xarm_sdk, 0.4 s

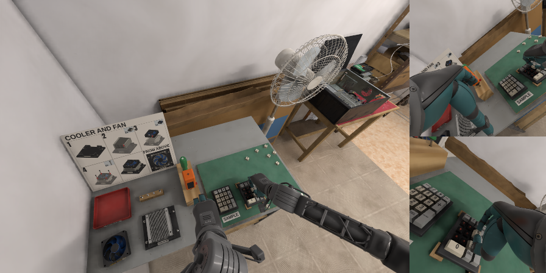R 424 -295 44, 0 -1 -100, 100 9 0, 4, tips 18 33 106, 19 59 108, 7 45 63, -10 43 56. L 314 -53 248, 0 0 -100, -100 0 0, 96, tips 15 12 123, 21 -106 124, 4 -106 125, -13 -107 122. Base. Camera 231 -17 800, 57 -14 -81, -23 -97 0
right.set_servo_cartesian([423.6, -295.2, 44.0, 179.9, 0.7, 95.3])
right.set_gripper_position(34)
right.move_thumb(18.0, 33.0, 106.3)
right.move_index(18.9, 58.9, 107.9)
right.move_middle(6.6, 45.0, 62.6)
right.move_ring(-9.8, 42.6, 55.8)
left.set_servo_cartesian([313.8, -52.5, 247.7, 180.0, 0.0, -90.0])
left.set_gripper_position(850)
left.move_thumb(15.0, 12.0, 123.1)
left.move_index(21.1, -105.6, 124.2)
left.move_middle(4.0, -106.2, 125.3)
left.move_ring(-12.6, -106.9, 121.5)
base.move(0.0, 0.0, 0.0)

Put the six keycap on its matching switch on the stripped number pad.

right.set_servo_cartesian([422.0, -297.1, 35.9, 179.9, 0.7, 94.9])
right.set_gripper_position(3)
right.move_thumb(18.0, 36.7, 104.1)
right.move_index(19.6, 54.1, 105.6)
right.move_ring(-9.8, 42.6, 55.7)
